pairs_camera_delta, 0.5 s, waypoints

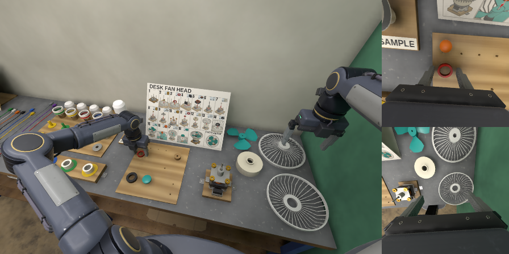R 371 53 548, 0 70 71, 98 14 -14, 110. L -253 130 841, 0 70 71, 98 15 -15, 55. Base. Camera 711, 0 -70 -71

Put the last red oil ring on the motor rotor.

R: position x=+0 y=+0 z=+0 rotation rx=+0.1 ry=+0.0 rz=+0.0 | L: position x=+0 y=+0 z=+0 rotation rx=+0.0 ry=+0.0 rz=-0.1 grip=-28 | base forward=+0 left=+0 turn_left=+0.0
